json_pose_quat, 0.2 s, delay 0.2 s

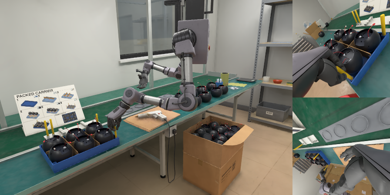R 477 -185 247, -6 98 18, 0 18 -98, 88, tips 15 -5 124, 25 98 125, 5 98 126, -15 98 122, -38 95 107. L 400 435 108, 2 2 -100, -76 -65 -3, 4, tips 15 -35 124, 21 -56 126, 5 -53 125, -12 -43 56, -28 -41 51. Base. Camera -123 1345 605, 32 -90 -29, -95 -32 -4
{"right": {"position": [0.477, -0.185, 0.247], "rotation": [0.767, -0.641, -0.024, 0.018], "gripper": 0.088, "thumb": [0.015, -0.005, 0.124], "index": [0.025, 0.098, 0.125], "middle": [0.005, 0.098, 0.126], "ring": [-0.015, 0.098, 0.122], "little": [-0.038, 0.095, 0.107]}, "left": {"position": [0.400, 0.435, 0.108], "rotation": [0.013, -0.907, 0.421, -0.007], "gripper": 0.004, "thumb": [0.015, -0.035, 0.124], "index": [0.021, -0.056, 0.126], "middle": [0.005, -0.053, 0.125], "ring": [-0.012, -0.043, 0.056], "little": [-0.028, -0.041, 0.051]}, "base": [0.000, 0.000, 0.000]}

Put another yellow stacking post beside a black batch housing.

{"right": {"position": [0.477, -0.184, 0.247], "little": [-0.038, 0.096, 0.106]}, "left": {"position": [0.401, 0.436, 0.100], "rotation": [0.015, -0.907, 0.421, -0.007], "gripper": 0.000, "thumb": [0.016, -0.044, 0.122], "index": [0.020, -0.049, 0.124], "ring": [-0.012, -0.043, 0.057]}}
